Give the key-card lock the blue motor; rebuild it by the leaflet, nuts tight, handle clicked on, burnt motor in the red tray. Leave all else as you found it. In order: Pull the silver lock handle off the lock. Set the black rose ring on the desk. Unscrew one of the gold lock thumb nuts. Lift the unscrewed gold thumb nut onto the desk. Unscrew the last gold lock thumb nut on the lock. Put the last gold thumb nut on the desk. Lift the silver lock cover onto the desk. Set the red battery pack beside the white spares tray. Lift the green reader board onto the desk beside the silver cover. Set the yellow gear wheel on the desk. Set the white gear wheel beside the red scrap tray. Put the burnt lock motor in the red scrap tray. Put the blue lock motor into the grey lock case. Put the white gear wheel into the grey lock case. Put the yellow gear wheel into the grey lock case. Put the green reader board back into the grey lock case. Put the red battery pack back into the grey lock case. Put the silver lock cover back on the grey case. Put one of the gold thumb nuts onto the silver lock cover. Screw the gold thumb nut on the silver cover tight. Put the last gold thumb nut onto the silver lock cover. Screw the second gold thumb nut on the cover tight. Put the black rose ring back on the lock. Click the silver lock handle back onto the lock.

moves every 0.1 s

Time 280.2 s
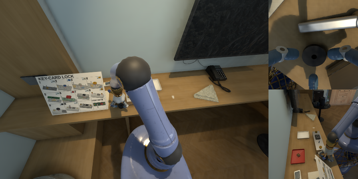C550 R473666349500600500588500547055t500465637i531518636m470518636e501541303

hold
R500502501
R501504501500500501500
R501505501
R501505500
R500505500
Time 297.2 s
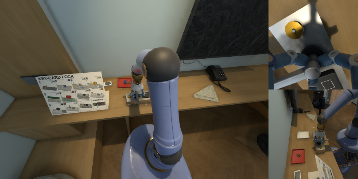C550 R505652364500600497575502566018t500483632i514508632m486508632e519536305

hold
Rt500511493i485491489m516491488
R500497501t500500499i499500500m501500500
Rt500499500i501500500m499500500
R500497500t500498500i502501500m499501500
Rt500498499i502501499m499501499
R500496500t500498499m499501499
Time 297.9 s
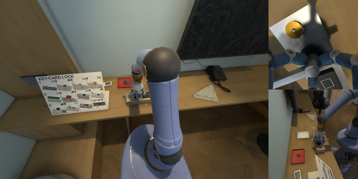C550 R504651364500600497575502566023t500480632i516509632m483509633e519535305

R500485500t500493500i506504500m493505499
R501473498i506504501m492505499
R503463492t500496501m495503500
R505457486
R508461474
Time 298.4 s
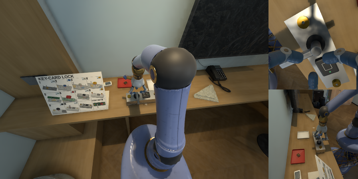C550 R505636361499600498575502566037t500473633i522513633m476513632e524531295

R510470466i501500500
R510478466
R508486474
R504494486
hold
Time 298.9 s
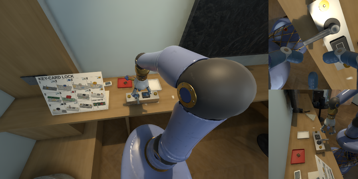C550 R510625348499600498575502566038t500473633i523513633m476513633e533526279

hold
hold
hold
hold
hold
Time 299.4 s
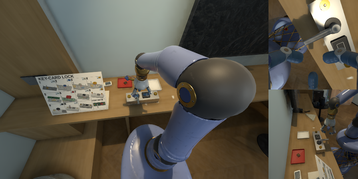C550 R510625348500600497575502566038t500473633i523513633m476513633e533526279

hold
hold
hold
hold
hold
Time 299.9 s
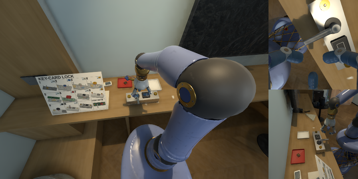C550 R510625348500600497575502566038t500473633i523513633m476513633e533526279

done
